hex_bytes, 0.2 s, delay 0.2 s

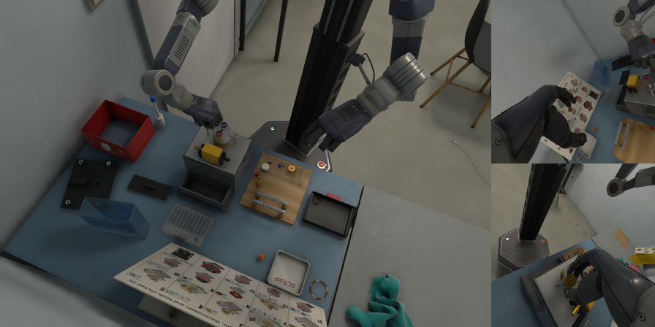R -93 845 609, 0 100 0, 99 0 11, 22, tips 15 27 125, 24 65 126, 6 63 125, -10 40 66, -21 39 60. L 197 655 417, -23 97 -12, 85 26 45, 64, tips 15 -7 125, 24 -86 126, 7 -86 126, -10 -41 66, -21 -39 59. Base. Camera 1068, 3 88 48, 100 -4 0

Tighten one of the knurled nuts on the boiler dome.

8027FA80A80B7F0CDCF7580788A7CC7F47B87E47F47BF7E98008007D88057FF7DF800800800800800800544800800800800800800800800800800800800800800800800800800
